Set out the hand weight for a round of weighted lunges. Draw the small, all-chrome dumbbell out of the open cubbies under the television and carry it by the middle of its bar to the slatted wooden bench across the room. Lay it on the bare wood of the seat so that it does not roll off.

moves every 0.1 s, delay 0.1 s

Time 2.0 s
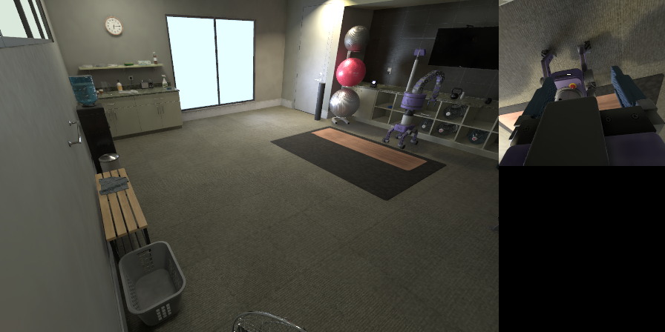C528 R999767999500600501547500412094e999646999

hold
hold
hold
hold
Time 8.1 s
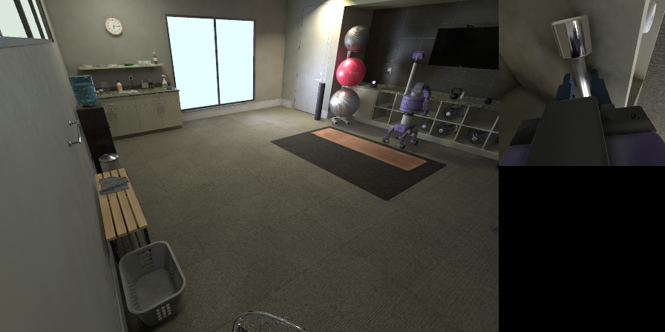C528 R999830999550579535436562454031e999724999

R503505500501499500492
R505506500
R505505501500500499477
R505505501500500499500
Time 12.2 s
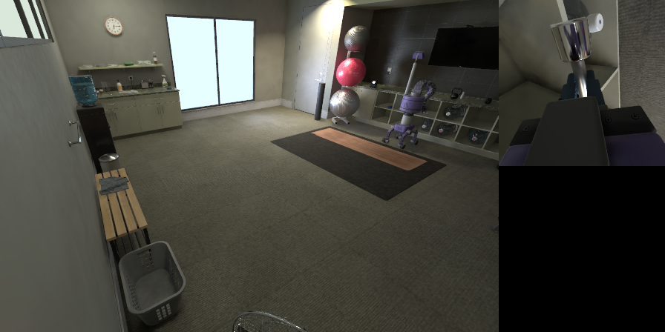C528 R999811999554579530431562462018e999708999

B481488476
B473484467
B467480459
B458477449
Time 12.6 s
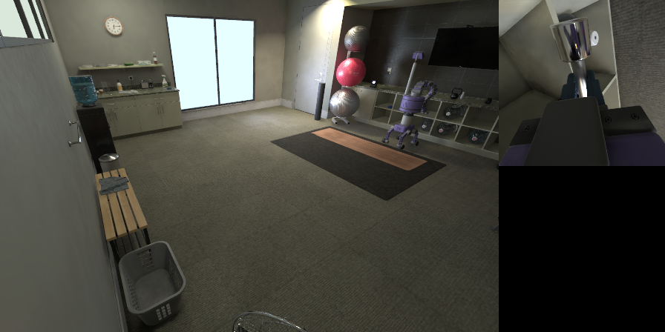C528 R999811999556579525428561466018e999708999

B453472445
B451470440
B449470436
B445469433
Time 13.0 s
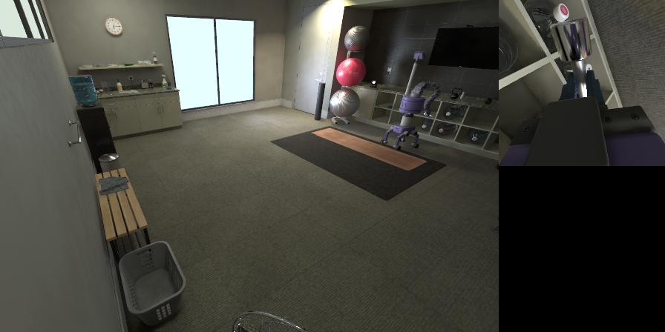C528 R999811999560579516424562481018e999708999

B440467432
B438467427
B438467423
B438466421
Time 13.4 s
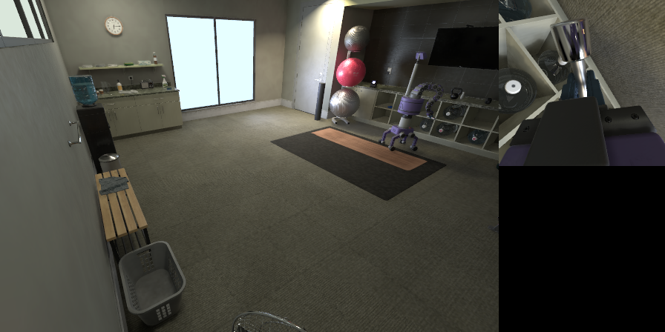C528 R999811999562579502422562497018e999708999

B439466422
B440466425
B439467427
B442468431
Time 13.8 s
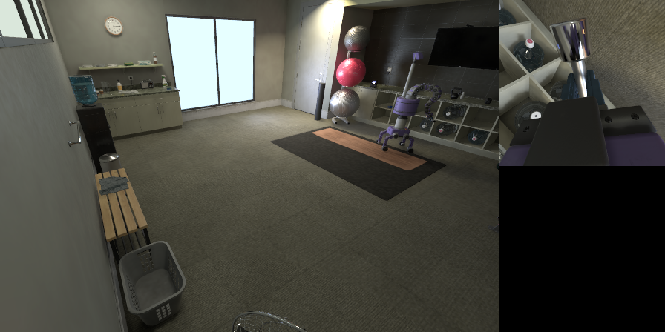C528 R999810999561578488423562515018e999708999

B448469436
B453472441
B458476447
B464479453
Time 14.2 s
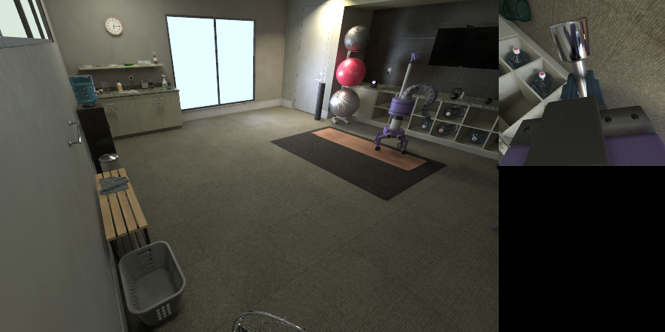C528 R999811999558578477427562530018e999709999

B470482461
B475485469
B482489477
B488493485
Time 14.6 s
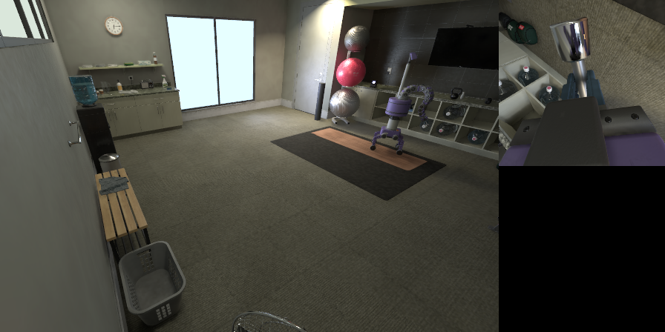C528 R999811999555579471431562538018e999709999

B495496492
B498494494
B500488489
B500479481
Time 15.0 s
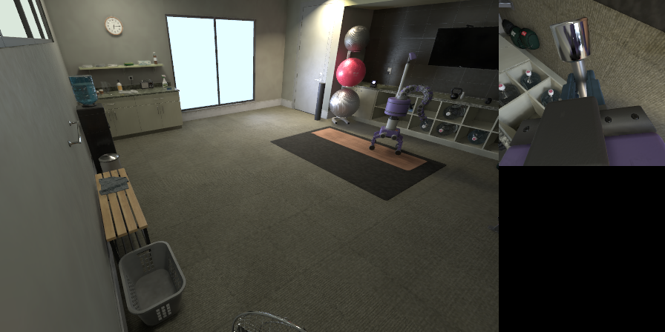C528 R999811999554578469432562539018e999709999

B500471472
B500464463
B500460456
B500456450
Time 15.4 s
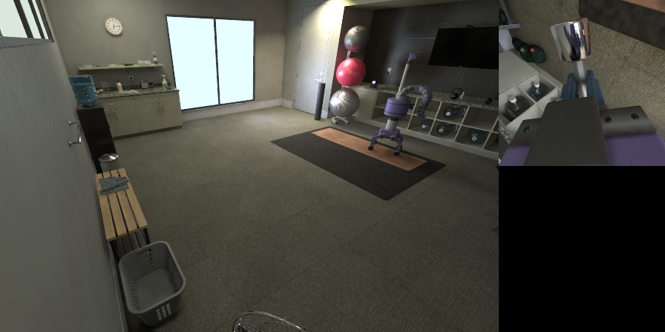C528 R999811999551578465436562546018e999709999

B500451444
B499445438
B498439433
B498434429
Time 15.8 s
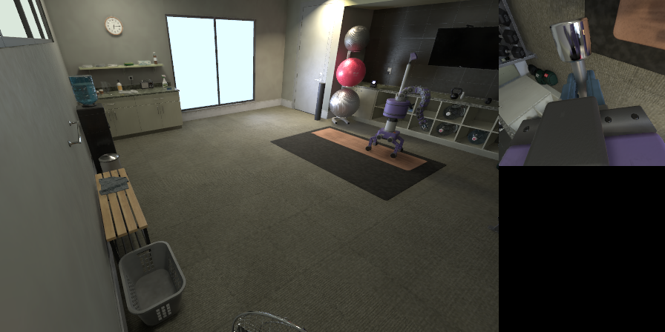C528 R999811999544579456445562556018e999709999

B498430427
B498429425
B497428423
B497429423
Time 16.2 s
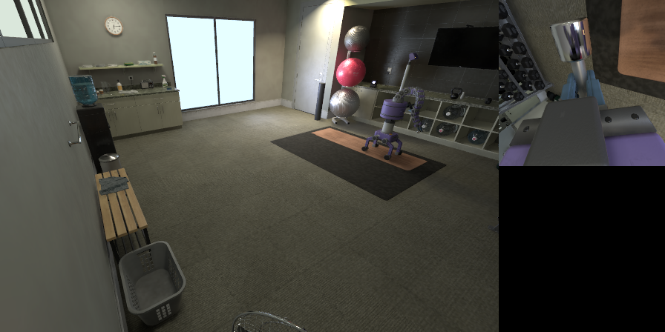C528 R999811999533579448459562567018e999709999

B497429424
B498431426
B498434429
B498438432
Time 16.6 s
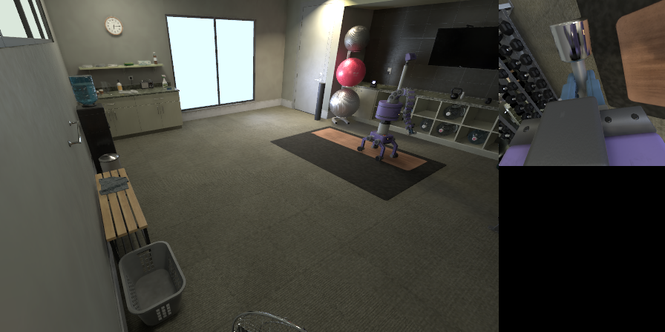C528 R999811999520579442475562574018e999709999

B498442437
B499447443
B499453450
B499459456
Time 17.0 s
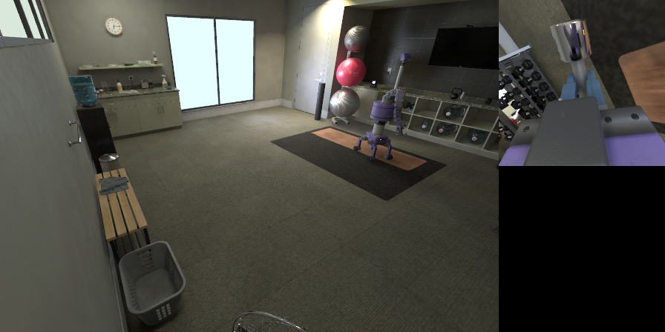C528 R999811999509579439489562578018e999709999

B500466464
B500474472
B500482480
B500490488
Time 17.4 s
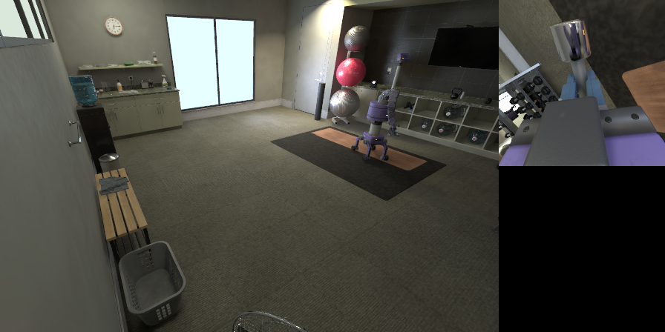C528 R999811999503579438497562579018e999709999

B501496495
B505497494
B512494486
B519489477
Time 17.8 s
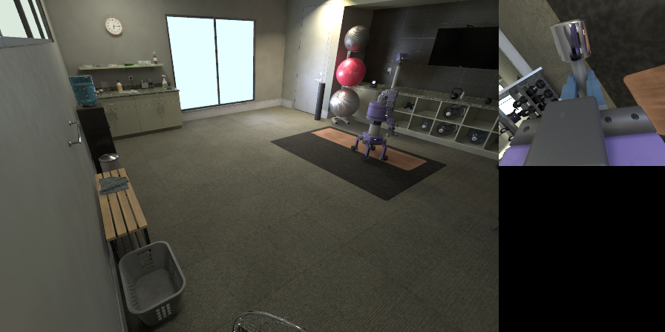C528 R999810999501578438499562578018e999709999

B526484469
B532480461
B537476453
B542473446
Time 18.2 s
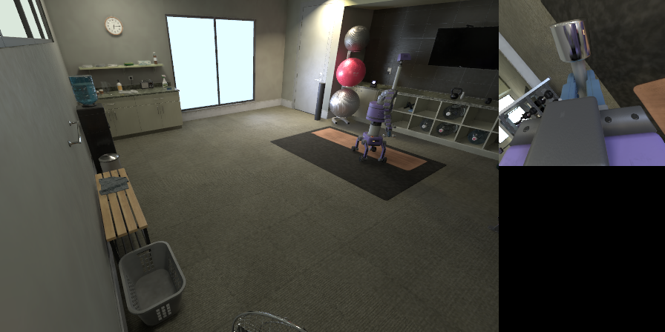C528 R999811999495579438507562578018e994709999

B546471440
B550468435
B554466431
B557463427
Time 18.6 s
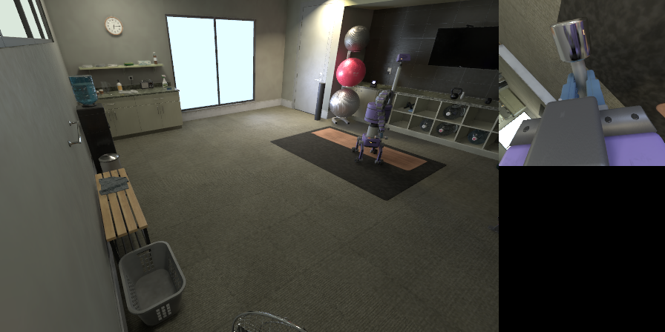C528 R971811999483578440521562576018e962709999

B558462425
B559461423
B560460422
B559461423
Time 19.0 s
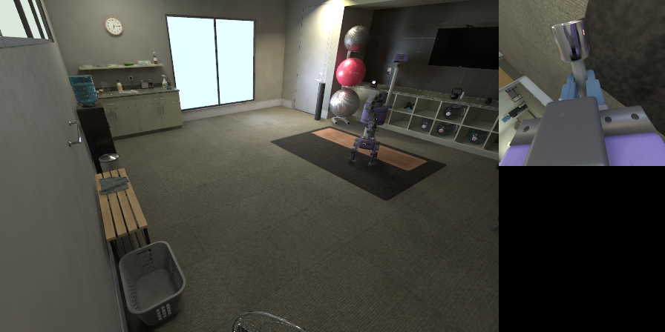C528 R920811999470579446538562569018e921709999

B558462425
B556463428
B554465431
B551467435
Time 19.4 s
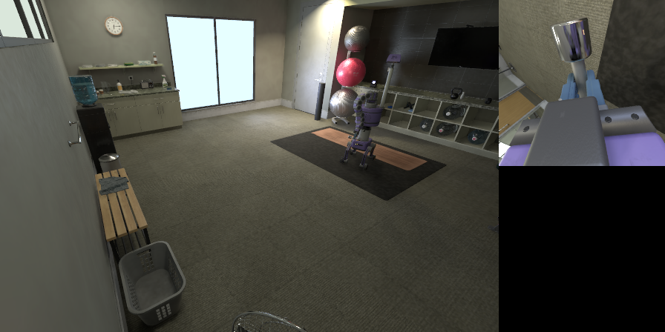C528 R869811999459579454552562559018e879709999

B546470440
B541473446
B537477453
B532481460
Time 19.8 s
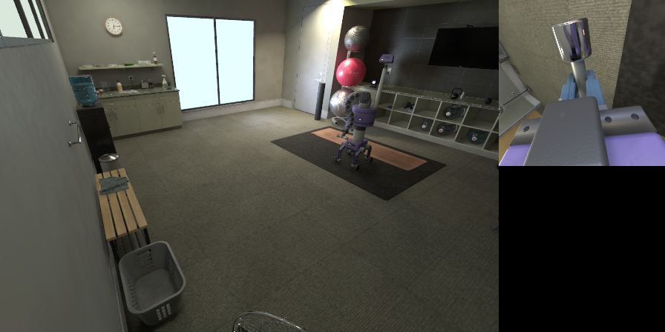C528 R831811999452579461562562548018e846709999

B525485468
B518489477
B512493485
hold
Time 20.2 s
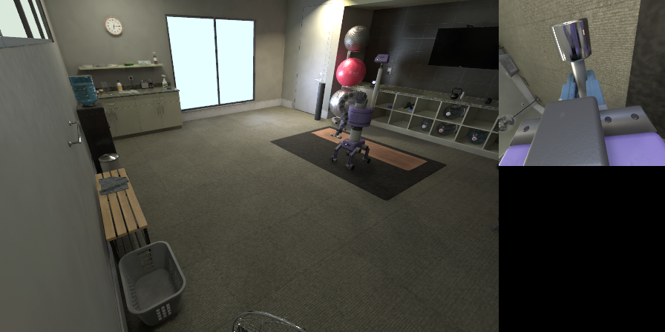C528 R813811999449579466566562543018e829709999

B502500499
B504500500
B508500500
B511500500
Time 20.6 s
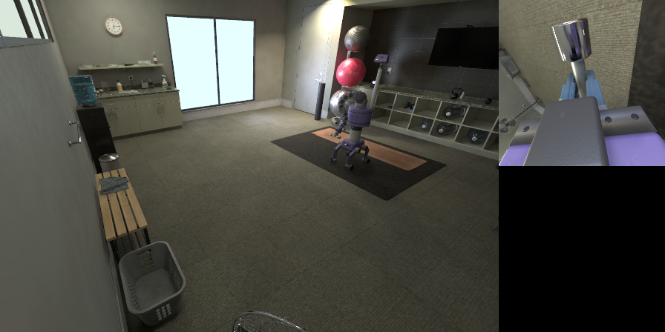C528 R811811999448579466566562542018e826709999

B515500500
B518500500
B522500500
B525500500
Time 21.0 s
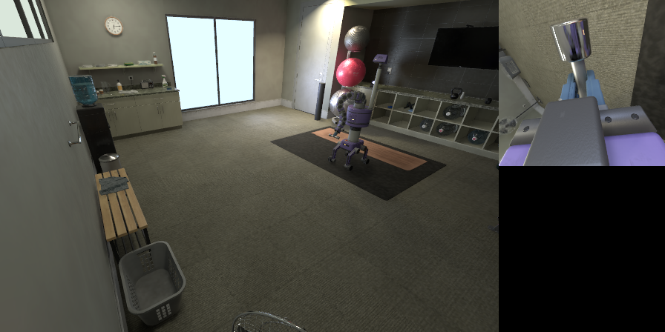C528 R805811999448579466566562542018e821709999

B528500500
B531500500
B535500500
B538500501
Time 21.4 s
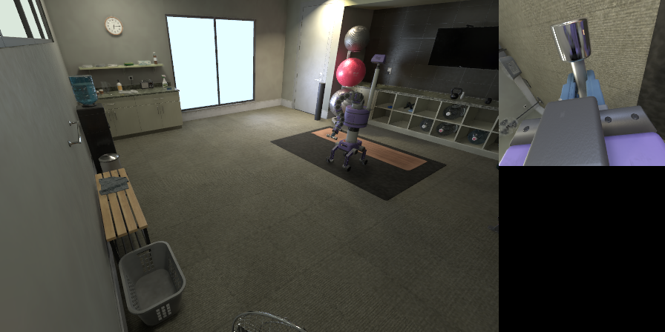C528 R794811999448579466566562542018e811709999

B541500501
B543500500
B546500500
B549500500
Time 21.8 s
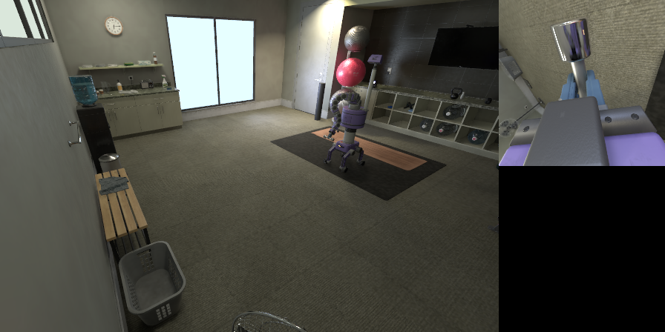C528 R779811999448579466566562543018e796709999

B552501500
B554501500
B556500500
B559500500
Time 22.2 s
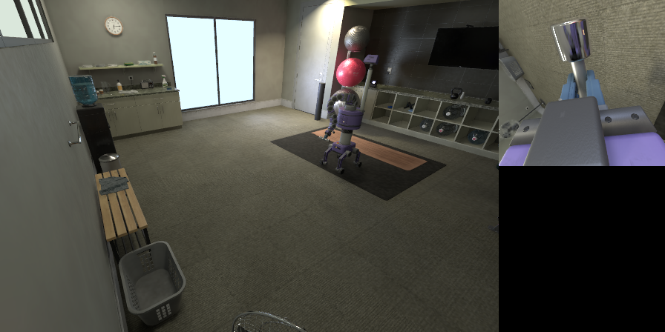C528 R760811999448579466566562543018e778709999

B561500500
B563500500
B565500500
B567500501
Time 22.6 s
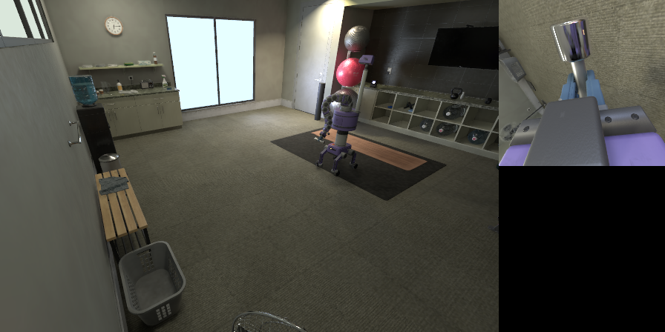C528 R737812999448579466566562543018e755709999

B569500499
B570500500
B571500500
B572500500
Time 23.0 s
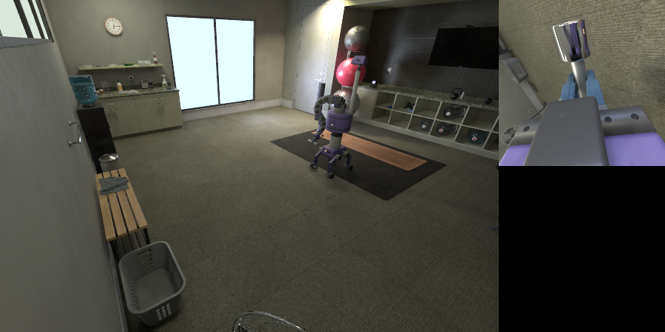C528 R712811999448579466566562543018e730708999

B573501500
B575501500
B576500500
B576500501
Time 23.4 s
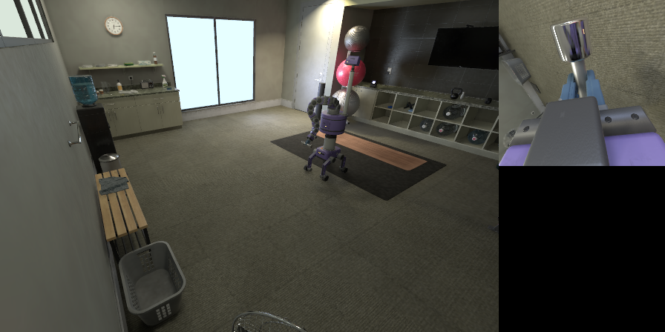C528 R685811983448579466566562542018e703708999

B577500501
B577500500
B577500500
B577500500
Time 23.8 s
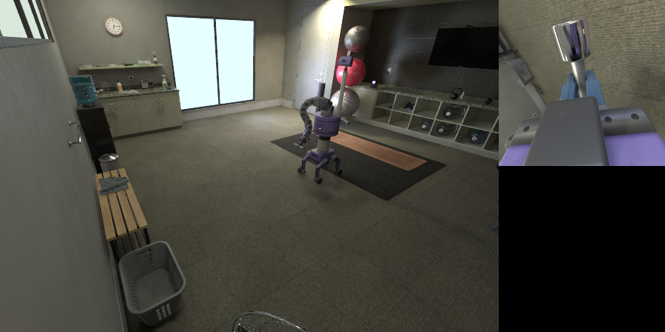C528 R657811965448579466566562543018e675708999

B577500500
B574500501
B575500501
B576500500
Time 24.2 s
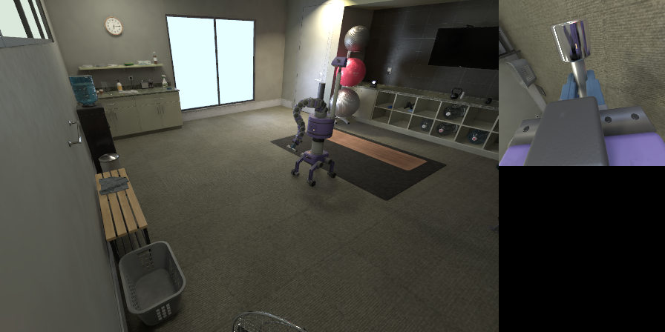C528 R629811948448579466566562543018e647708987

B575500500
B574501500
B573501500
B572500500
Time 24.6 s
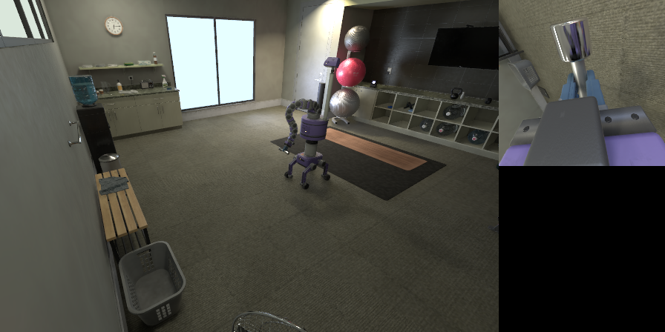C528 R602811930448579466566562543018e619708969

B571500500
B569500500
B567500500
B565500500
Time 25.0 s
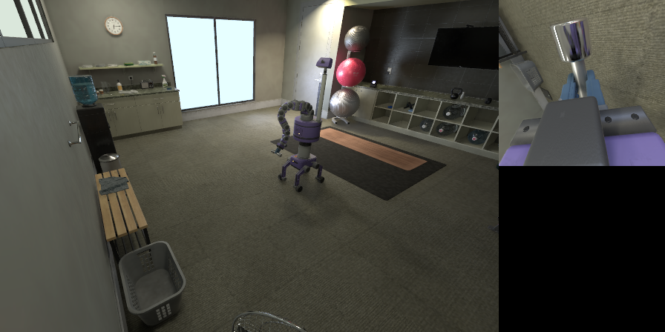C528 R576811914448579466566562543018e593708952

B564501500
B562501500
B559500500
B556500500
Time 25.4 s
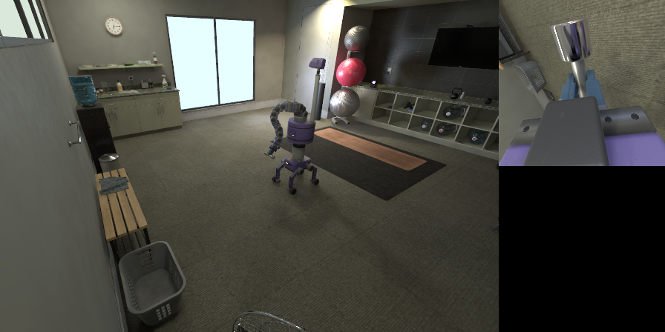C528 R553811899448579466566562543018e570708937

B554500500
B552500500
B550500500
B547500500
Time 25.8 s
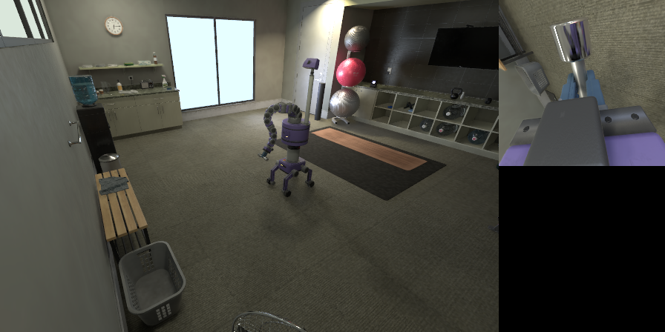C528 R533811886448579466566562543018e550708924

B544500500
B541500500
B538500500
B535500500
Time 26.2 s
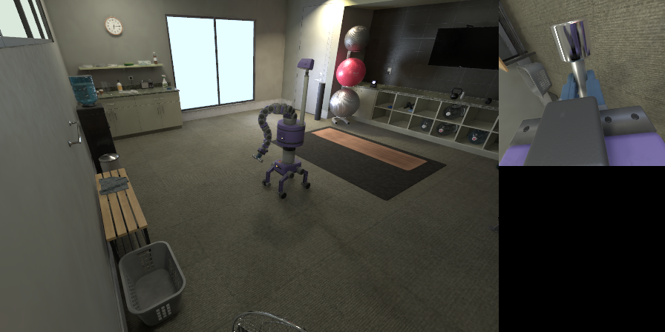C528 R517811876448579466566562543018e534708914

B532500500
B529500500
B525500500
B522500500
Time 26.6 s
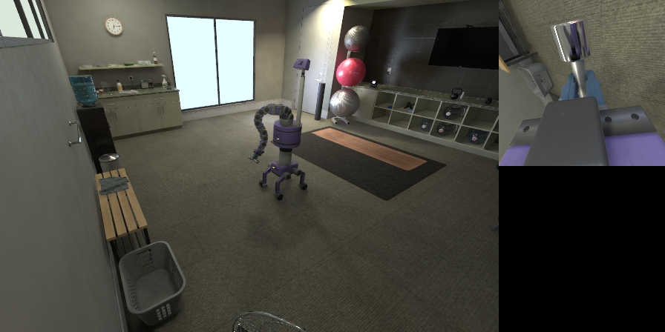C528 R506811869448579466566562543018e522708906

B519501500
B516501500
B512500500
B508500501
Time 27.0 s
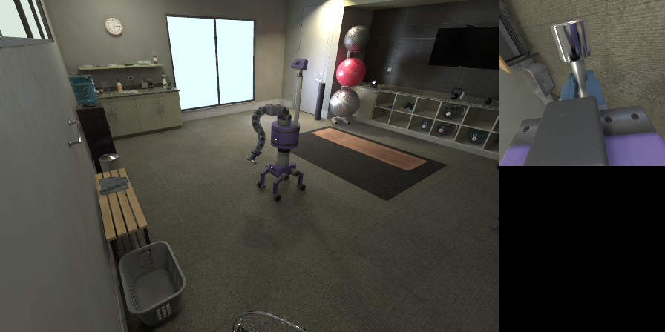C528 R499811865448579466566562543018e514708902

B505500500
hold
hold
hold
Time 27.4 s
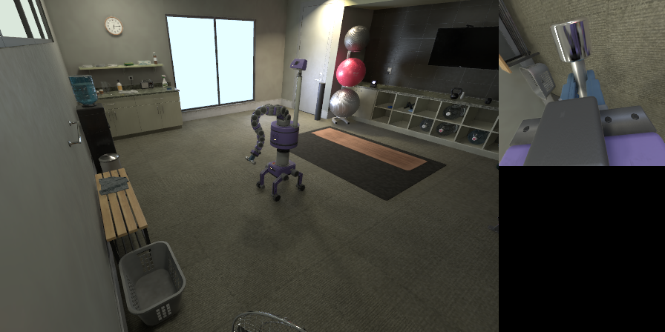C528 R498811864448579466566562543018e512708900

hold
B502500500
B506500500
B510500500
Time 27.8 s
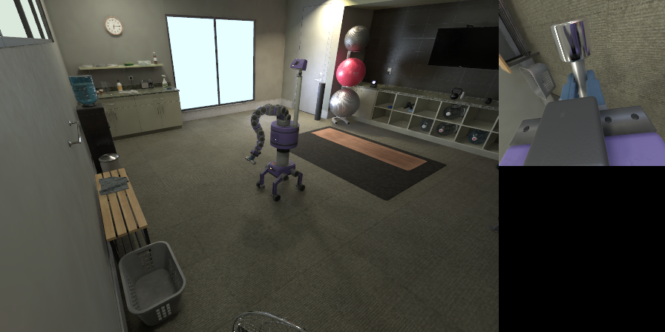C528 R498811864448578466566562543018e512708900

B514500500
B518500500
B521500500
B525500500
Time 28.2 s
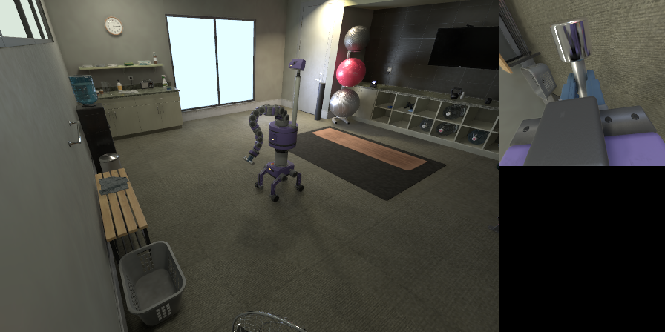C528 R492811860448579466566562543018e507708897

B529500500
B532500500
B535500500
B539500500
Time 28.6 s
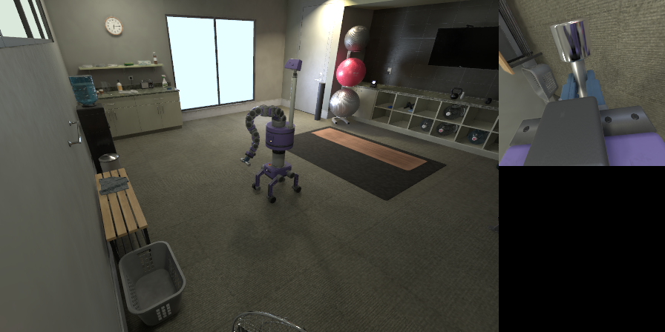C528 R481811853448579466566562543018e497708891

B543499500
B546499500
B548500500
B551500500
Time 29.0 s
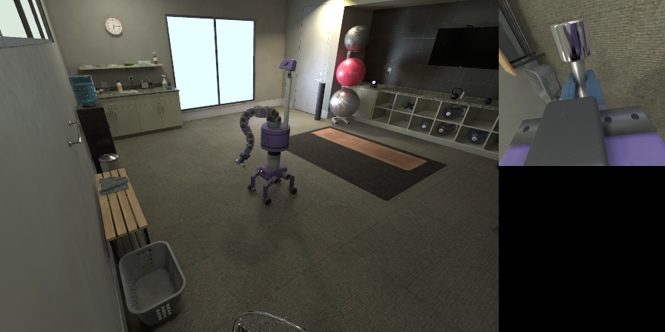C528 R465811843448579466566562543018e482708881

B554500500
B557500500
B560500500
B562500500
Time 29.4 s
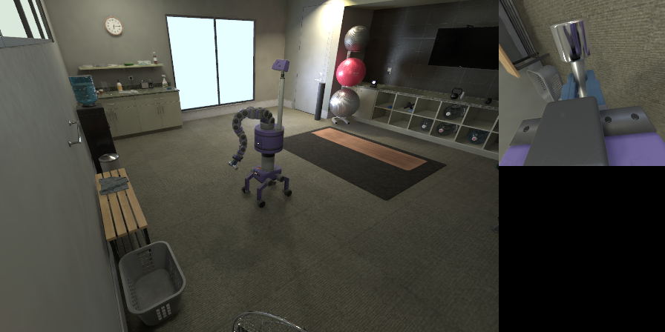C528 R445811831448579466566562543018e462708869

B564500500
B566500500
B568499500
B570499500
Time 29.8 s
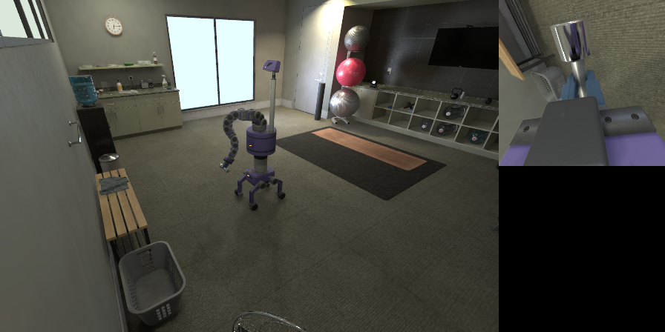C528 R421811815448579466566562543018e439708854

B572500501
B573500501
B574500500
B574500500
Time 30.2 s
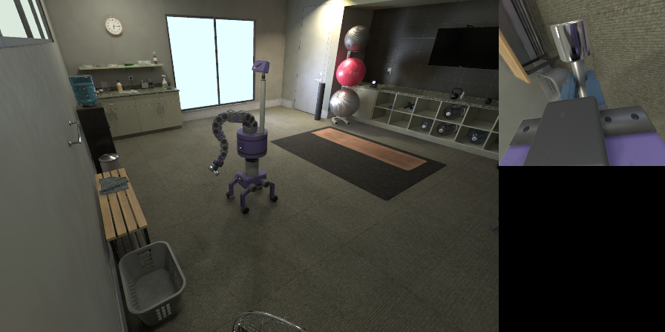C528 R395811799448579466566562543018e413708837

B575500500
B576499500
B577499500
B577500500
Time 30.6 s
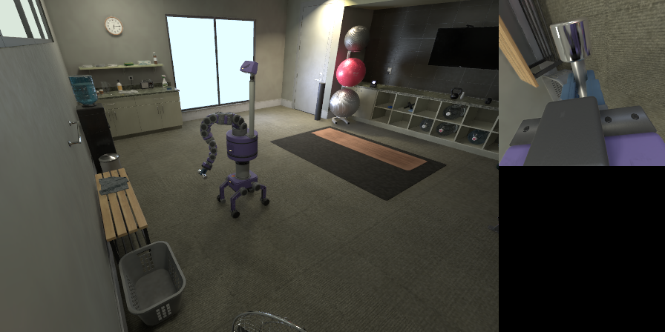C528 R367811781448579466566562543018e385708820

B577500500
B576500500
B576500500
B575500500
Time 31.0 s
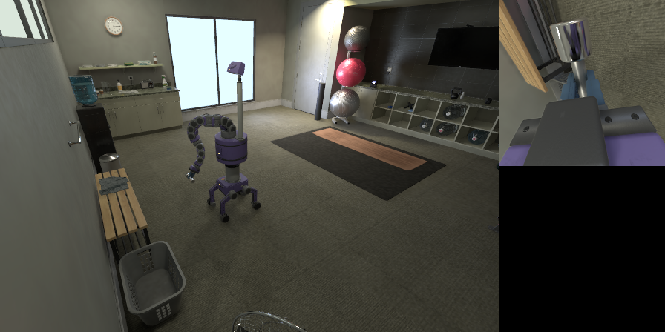C528 R339811763448579466566562543018e357708802

B574499500
B573499500
B573500500
B571500500
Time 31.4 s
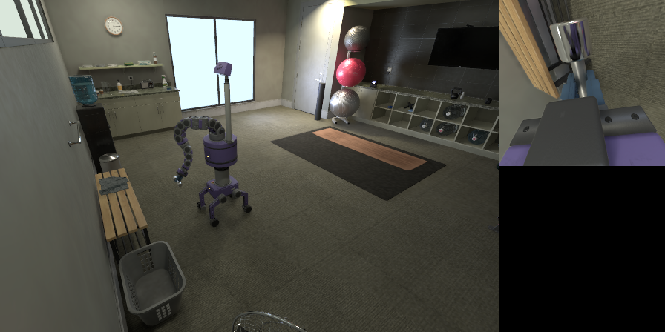C528 R311811746448579466566562543018e329708785

B569500500
B567500500
B566500500
B564500500
